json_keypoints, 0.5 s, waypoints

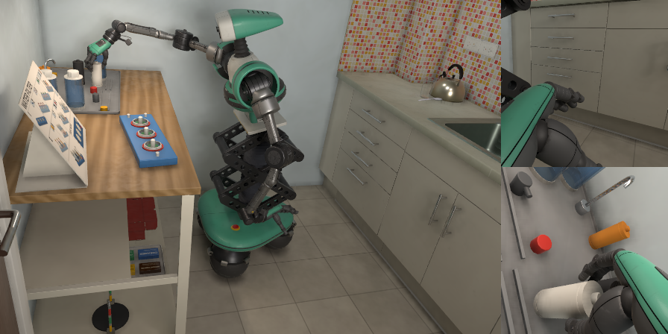R 725 -315 935, 18 -21 -96, 78 62 1, 52, tips 16 13 124, 24 81 126, 6 80 125, -10 40 66, -21 39 60. L -112 350 433, -77 32 -55, 60 63 -48, 96, tips 15 12 123, 21 -106 124, 4 -106 125, -13 -107 122, -28 -104 102. Base. Camera 640 1774 1532, -30 -83 -47, -95 28 12
{"right": {"points": [703.1, -289.7, 1050.4, 696.2, -337.5, 934.8, 752.8, -292.4, 935.3], "thumb": [15.5, 13.3, 124.3], "index": [23.5, 81.1, 125.5], "middle": [6.1, 80.1, 125.3], "ring": [-9.8, 40.2, 66.2], "little": [-21.2, 39.1, 59.7]}, "left": {"points": [-19.1, 312.3, 499.1, -76.9, 387.0, 405.0, -146.9, 313.3, 461.1], "thumb": [15.1, 12.0, 123.1], "index": [21.1, -105.7, 124.2], "middle": [4.0, -106.2, 125.3], "ring": [-12.5, -106.9, 121.5], "little": [-28.1, -104.4, 102.2]}, "base": [0.0, 0.0, 0.000]}

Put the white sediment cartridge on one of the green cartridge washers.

{"right": {"points": [702.8, -288.7, 1050.1, 705.2, -329.0, 934.5, 743.1, -298.7, 934.9], "thumb": [14.9, 17.6, 124.3], "index": [23.5, 71.4, 125.5], "middle": [6.1, 75.5, 125.4], "ring": [-9.9, 40.1, 66.0], "little": [-20.6, 39.1, 59.2]}, "left": {"points": [-20.0, 313.3, 498.5, -77.7, 387.8, 404.3, -147.7, 314.4, 460.5]}, "base": [0.1, -0.1, 0.000]}
